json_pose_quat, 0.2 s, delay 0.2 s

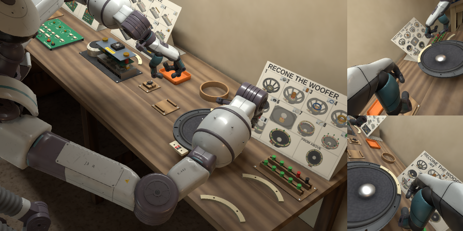R 875 -171 151, 1 -2 -100, 65 76 -1, 16, tips 24 33 134, 26 84 135, 9 54 92. L 679 161 208, 0 0 -100, -99 12 0, 15, tips 24 -33 133, 26 -84 135, 8 -54 93. Base. Camera 215 -1285 1172, 26 75 -60, 95 -30 3
{"right": {"position": [0.875, -0.171, 0.151], "rotation": [0.006, 0.348, 0.937, -0.008], "gripper": 0.016, "thumb": [0.024, 0.033, 0.134], "index": [0.026, 0.084, 0.135], "middle": [0.009, 0.054, 0.092]}, "left": {"position": [0.679, 0.161, 0.208], "rotation": [0.001, -0.662, 0.750, 0.000], "gripper": 0.015, "thumb": [0.024, -0.033, 0.133], "index": [0.026, -0.084, 0.135], "middle": [0.008, -0.054, 0.093]}, "base": [0.000, 0.000, 0.000]}

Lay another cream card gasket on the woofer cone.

{"right": {"position": [0.869, -0.238, 0.113], "rotation": [-0.001, 0.240, 0.971, -0.001], "thumb": [0.024, 0.032, 0.134]}, "left": {"position": [0.679, 0.162, 0.208], "rotation": [0.001, -0.662, 0.750, 0.001], "gripper": 0.016, "index": [0.026, -0.084, 0.136]}}
